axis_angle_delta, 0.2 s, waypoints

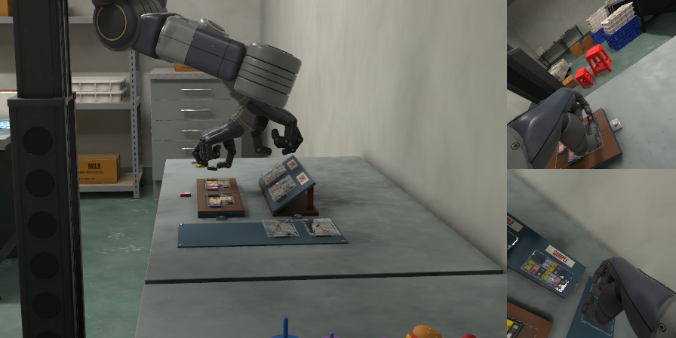R 369 -67 132, 0 0 -100, 100 -1 0, 10, tips 17 29 107, 18 65 108, 6 43 74, -10 40 66, -22 39 59. L 242 260 45, -13 6 -99, 99 -1 -14, 11, tips 18 -28 107, 18 -64 108, 6 -44 64, -10 -42 58, -22 -41 52. Base. Camera 191 -1601 407, 8 98 -19, 100 -8 0

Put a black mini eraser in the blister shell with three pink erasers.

right position: 1.5 -3.3 0.0; rotation: -0.52 -0.21 -0.83 0.1; gripper: 1.0; thumb: 0.0 0.0 -0.1; middle: 0.0 0.0 0.0; ring: 0.0 0.0 0.0; little: 0.0 0.0 0.0
left position: -0.2 -1.8 -0.5; rotation: 0.46 0.88 0.14 0.5; gripper: 0.0; thumb: -0.1 -0.3 -0.2; index: 0.1 0.5 -0.2; middle: 0.0 0.0 0.0; ring: 0.0 0.0 0.0; little: 0.1 0.1 0.1
